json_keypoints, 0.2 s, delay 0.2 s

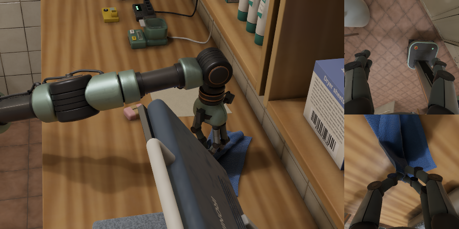R 355 -753 82, 0 0 -100, -15 -99 0, 1, tips 0 -7 146, 12 15 146, -12 9 148. L 314 325 19, 0 0 -100, 0 -100 0, 126, tips 0 75 145, 12 -74 147, -12 -74 147. Camera -523 -1192 917, 68 42 -60, 55 -84 3
{"right": {"points": [355.5, -752.4, 202.5, 357.1, -742.4, 82.4, 353.9, -763.5, 82.5], "thumb": [0.0, -6.6, 146.2], "index": [11.5, 14.7, 145.8], "middle": [-11.5, 9.0, 148.1]}, "left": {"points": [313.8, 325.3, 138.6, 313.6, 252.4, 18.5, 313.6, 398.5, 18.6], "thumb": [0.0, 75.2, 145.4], "index": [11.5, -74.1, 146.5], "middle": [-11.5, -74.1, 146.5]}}

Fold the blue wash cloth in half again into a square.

{"right": {"points": [354.5, -761.4, 197.6, 358.2, -754.7, 77.4, 353.9, -774.3, 77.9], "thumb": [0.0, -0.2, 143.7], "index": [11.5, 14.4, 145.6], "middle": [-11.5, 0.6, 145.6]}, "left": {"points": [313.8, 325.5, 138.5, 313.7, 252.4, 18.5, 313.7, 398.5, 18.5]}}
